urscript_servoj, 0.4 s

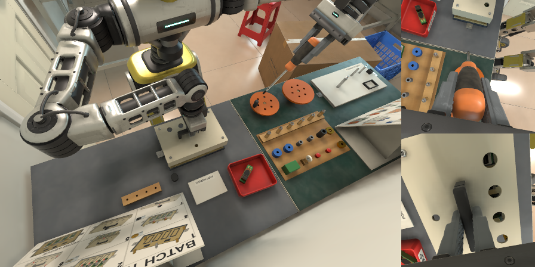R joints 88 30 -90 122 -92 90 7, 329 -68 895, 0 0 -100, -100 9 0, 13. L joints 97 75 -67 108 127 -100 -51, 350 271 1086, -4 -49 -87, -100 8 0, 29. Torso joints 357. Base. Camera 607 -212 1451, -40 26 -88, 48 88 5
servoj([1.5411, 0.5314, -1.5662, 2.1295, -1.5979, 1.5781, 0.1150]) # right
rq_move(224) # right
servoj([1.7008, 1.3145, -1.1766, 1.8775, 2.2248, -1.7494, -0.8833]) # left
rq_move(188) # left
set_torso([0.357])
set_base([0.000, 0.000, 0.0000])

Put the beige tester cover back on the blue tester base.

servoj([1.5095, 0.5317, -1.5941, 2.1238, -1.6442, 1.5550, 0.1104]) # right
rq_move(254) # right
rq_move(252) # left
set_base([0.000, 0.000, 0.0001])
